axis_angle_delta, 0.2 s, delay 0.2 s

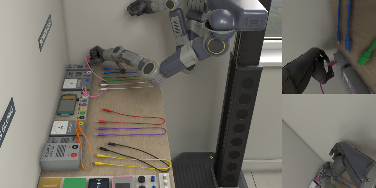R 434 -227 330, 89 19 -42, 21 -98 0, 14, tips 17 27 106, 17 68 108, 6 43 74, -10 40 66, -21 39 60. L 646 -219 62, 91 -2 -41, 4 100 3, 5, tips 19 -33 107, 19 -59 108, 7 -46 63, -10 -43 55, -22 -42 51. Base. Camera 422 1518 999, -3 -83 -55, -100 3 1

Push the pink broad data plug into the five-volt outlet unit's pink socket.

right position: 0.0 0.1 0.0; gripper: 1.4; thumb: -0.1 -0.1 0.0; index: 0.0 0.0 0.0; middle: 0.0 0.0 0.0; ring: 0.0 0.0 0.0; little: 0.1 0.0 -0.1
left position: -0.2 -0.1 0.0; rotation: 0.00 0.16 0.99 1.1; gripper: 0.0; thumb: 0.1 -0.8 -0.4; index: 0.1 0.7 -0.4; middle: 0.0 0.0 0.0; ring: 0.0 0.0 0.0; little: 0.0 0.0 0.0
base: 0.0 0.0 0.0
